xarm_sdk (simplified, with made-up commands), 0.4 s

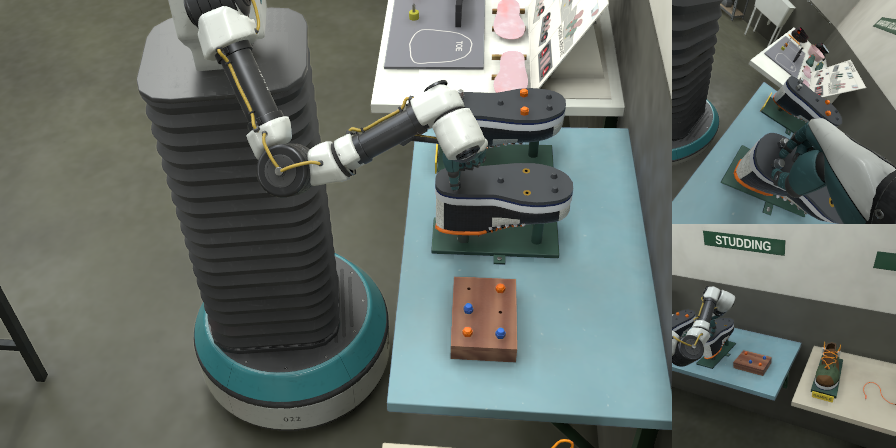R 429 -332 186, 0 0 -100, 23 97 0, 9, tips 15 30 124, 15 64 126, 7 44 74, -10 40 66, -21 39 59. Base. Camera 264 -1600 1338, -4 71 -70, 100 -2 -8
arm.set_servo_cartesian([429.3, -332.1, 186.2, 179.9, 0.0, 166.8])
arm.set_gripper_position(78)
arm.move_thumb(15.3, 29.8, 124.1)
arm.move_index(15.1, 63.7, 125.7)
arm.move_middle(6.6, 43.6, 73.8)
arm.move_ring(-9.6, 40.1, 65.7)
arm.move_little(-21.2, 39.3, 59.3)
base.move(0.0, 0.0, 0.0)

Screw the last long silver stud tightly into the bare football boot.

arm.set_servo_cartesian([429.4, -332.3, 186.3, 180.2, -0.3, 162.9])
arm.set_gripper_position(2)
arm.move_thumb(15.4, 34.1, 124.0)
arm.move_index(16.1, 57.3, 125.3)
arm.move_middle(6.6, 43.7, 73.9)
arm.move_ring(-9.7, 40.4, 65.2)
arm.move_little(-21.0, 39.4, 59.3)
base.move(0.1, 0.0, 0.0)
